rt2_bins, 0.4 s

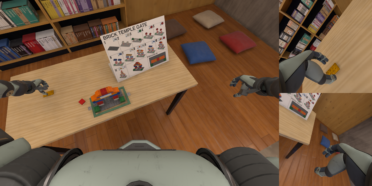R 388 -438 940, -1 0 -100, 98 -17 -1, 44, tips 13 11 105, 20 67 106, 5 68 105, -8 33 55. L 475 565 786, -1 0 -100, -93 -38 1, 44, tips 12 -10 104, 19 -67 105, 6 -68 105, -8 -34 56. Base. Head 0 62. Camera 116 0 1423, 47 0 -88, 0 -100 0

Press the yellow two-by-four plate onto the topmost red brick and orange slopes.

0 128 128 128 128 128 128 116 128 128 128 128 128 128 128 128 128 128 128 128 129 146 117 127 128 127 114 128 128 128 128 128 128 128 128 128 128 128 128 128 128 128 128 128
